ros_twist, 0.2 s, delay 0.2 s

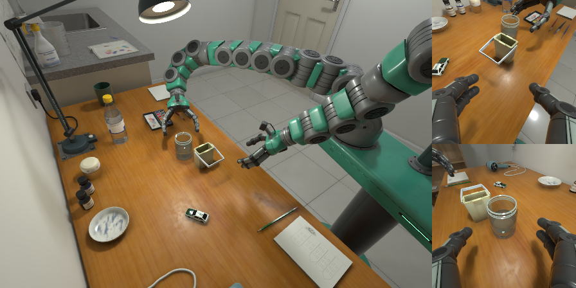R 675 -482 836, 15 85 -50, 99 -17 0, 110, tips 0 -63 145, 12 64 146, -12 64 146. L 500 -253 867, 55 -46 -69, -64 -77 0, 85, tips 0 52 146, 12 -51 147, -12 -51 147. Camera 825 223 1415, -29 -68 -67, -93 36 4

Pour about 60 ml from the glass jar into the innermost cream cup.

right_twist: {linear: {x: 0.018, y: 0.095, z: -0.055}, angular: {x: 0.00, y: 0.00, z: 0.00}}
right_gripper: {position: 0.100}
right_thumb: {thumb_x: 0.000, thumb_y: 0.005, thumb_z: 0.000}
right_index: {index_x: 0.000, index_y: -0.013, index_z: 0.001}
right_middle: {middle_x: 0.000, middle_y: -0.013, middle_z: 0.001}
left_twist: {linear: {x: 0.000, y: 0.000, z: 0.000}, angular: {x: 0.00, y: 0.00, z: 0.00}}
left_gripper: {position: 0.086}
left_thumb: {thumb_x: 0.000, thumb_y: 0.000, thumb_z: 0.000}
left_index: {index_x: 0.000, index_y: 0.000, index_z: 0.000}
left_middle: {middle_x: 0.000, middle_y: 0.000, middle_z: 0.000}
